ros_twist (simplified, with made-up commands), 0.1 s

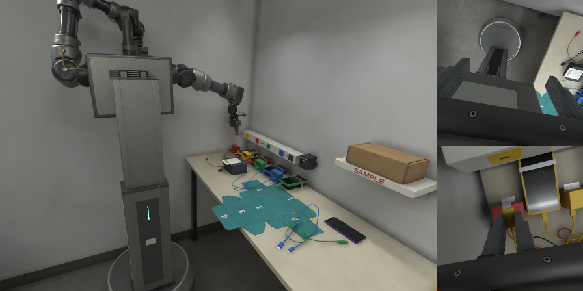R 344 -780 176, 0 -29 -96, -100 0 0, 15. L 261 -58 639, 0 0 -100, 0 -100 0, 110. Base. Camera -1141 95 653, 85 -41 -32, -42 -91 3

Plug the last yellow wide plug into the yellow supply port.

right_twist: {linear: {x: -0.002, y: -0.048, z: -0.013}, angular: {x: 0.00, y: 0.00, z: 0.00}}
right_gripper: {position: 0.000}
left_twist: {linear: {x: 0.000, y: 0.000, z: 0.000}, angular: {x: 0.00, y: 0.00, z: 0.00}}
left_gripper: {position: 0.110}
cmd_vel: {linear: {x: 0.000, y: 0.000}, angular: {z: 0.00}}
